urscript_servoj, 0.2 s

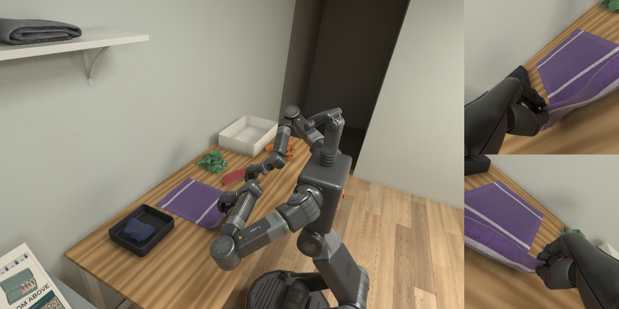R joints 114 33 -127 140 39 -77 120, 382 -111 155, 14 0 -99, 99 0 14, 0, tips 16 49 121, 22 59 127, 5 47 122, -13 49 122, -28 51 109. L joints 55 48 -64 142 27 -99 75, 381 149 155, 14 0 -99, -99 0 -14, 0, tips 17 -45 122, 21 -62 126, 3 -58 125, -13 -53 121, -28 -55 109. Torso joints 308. Base. Camera -97 1042 1052, 40 -77 -50, -87 -49 5
servoj([1.9974, 0.5695, -2.2181, 2.4374, 0.6787, -1.3461, 2.0972]) # right
rq_move(255) # right
set_thumb([0.016, 0.049, 0.121]) # right
set_index([0.022, 0.059, 0.127]) # right
set_middle([0.005, 0.047, 0.122]) # right
set_ring([-0.013, 0.049, 0.122]) # right
set_little([-0.028, 0.051, 0.109]) # right
servoj([0.9603, 0.8369, -1.1254, 2.4770, 0.4732, -1.7205, 1.3154]) # left
rq_move(255) # left
set_thumb([0.017, -0.045, 0.122]) # left
set_index([0.021, -0.062, 0.126]) # left
set_middle([0.003, -0.058, 0.125]) # left
set_ring([-0.013, -0.053, 0.121]) # left
set_little([-0.028, -0.055, 0.109]) # left
set_torso([0.308])
set_base([0.000, 0.000, 0.0000])

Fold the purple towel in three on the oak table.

servoj([1.9972, 0.5685, -2.2175, 2.4366, 0.6796, -1.3463, 2.0970]) # right
set_thumb([0.021, 0.080, 0.101]) # right
set_index([0.019, 0.031, 0.113]) # right
set_middle([0.005, 0.044, 0.120]) # right
servoj([0.9604, 0.8372, -1.1249, 2.4769, 0.4742, -1.7202, 1.3154]) # left
set_thumb([0.021, -0.080, 0.100]) # left
set_index([0.020, -0.034, 0.114]) # left
set_middle([0.004, -0.047, 0.120]) # left
set_base([0.000, 0.000, 0.0001])
